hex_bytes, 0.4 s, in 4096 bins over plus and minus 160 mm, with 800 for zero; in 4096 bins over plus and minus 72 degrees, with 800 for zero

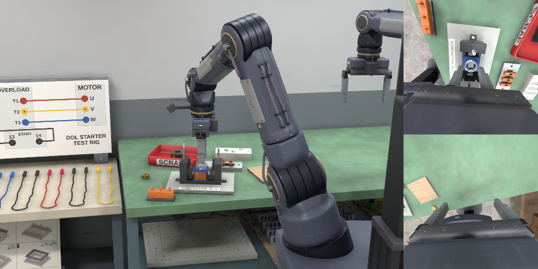R 487 339 1524, 0 100 0, 100 0 3, 110. L 2 489 1423, 0 100 0, 7 0 100, 37. Base. Camera 577, 0 29 96, 100 0 0

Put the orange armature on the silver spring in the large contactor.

80080080080080080000095E672504800800800B31800800800
